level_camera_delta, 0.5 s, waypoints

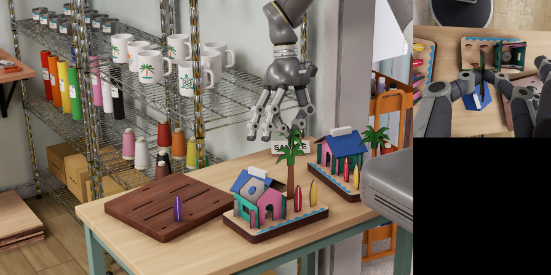R 181 625 1555, 4 95 -32, -86 -13 -49, 0, tips 0 -11 175, 30 94 176, 0 9 177, -30 95 176. Camera 837, -1 38 93, 100 4 0

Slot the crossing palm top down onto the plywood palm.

R501507500501500499500t500523487i500500500m500465478r500500500
